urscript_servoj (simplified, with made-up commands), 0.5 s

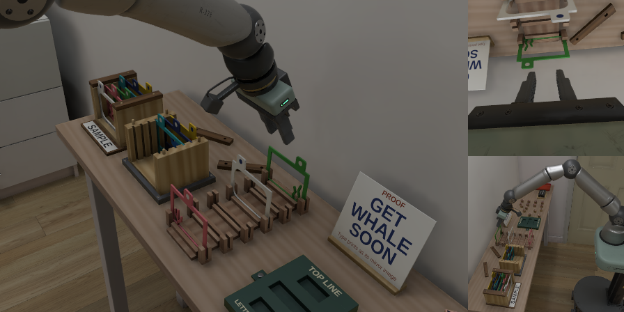R joints 13 48 27 77 -36 37 27, 756 38 156, 43 -1 -90, 0 100 0, 33. Torso joints 524. Camera 253 -512 612, 49 66 -57, 82 -58 2
servoj([0.2212, 0.8369, 0.4751, 1.3435, -0.6345, 0.6440, 0.4754])
rq_move(180)
set_torso([0.524])

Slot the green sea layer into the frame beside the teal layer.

servoj([0.2769, 0.9077, 0.4928, 1.2536, -0.6129, 0.6563, 0.3767])
